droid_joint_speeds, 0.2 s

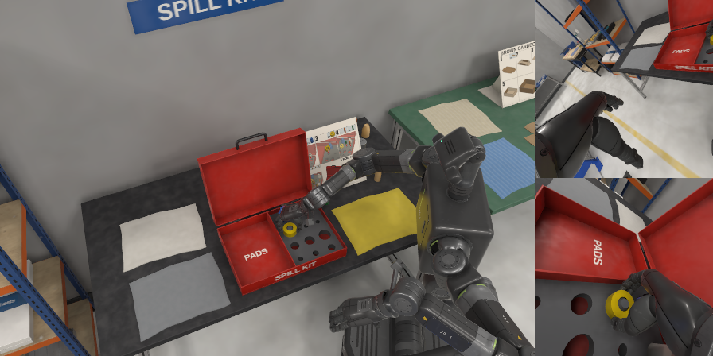R joints 54 30 -66 97 27 -77 59, 535 -106 56, 2 -1 -100, 100 1 2, 48, tips 15 15 124, 24 77 125, 5 77 125, -10 43 56, -22 42 51. L joints 69 117 -41 135 102 -69 27, 269 397 337, 0 0 -100, -100 0 0, 96, tips 15 12 123, 21 -106 124, 4 -106 125, -13 -107 122, -28 -104 102. Torso joints 331. Base. Camera 341 983 1484, 17 -68 -71, -98 -19 -5

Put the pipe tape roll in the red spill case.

[0.00, 0.00, 0.00, 0.00, 0.00, 0.00, 0.00, 0.66, -0.007, -0.055, 0.015, 0.003, 0.024, 0.005, 0.001, 0.035, 0.015, 0.000, 0.000, 0.000, 0.000, 0.000, 0.000, 0.00, 0.00, 0.00, 0.00, 0.00, 0.00, 0.00, 0.00, 0.000, 0.000, 0.000, 0.000, 0.000, 0.000, 0.000, 0.000, 0.000, 0.000, 0.000, 0.000, 0.000, 0.000, 0.000, 0.000, 0.000, 0.000, 0.00]
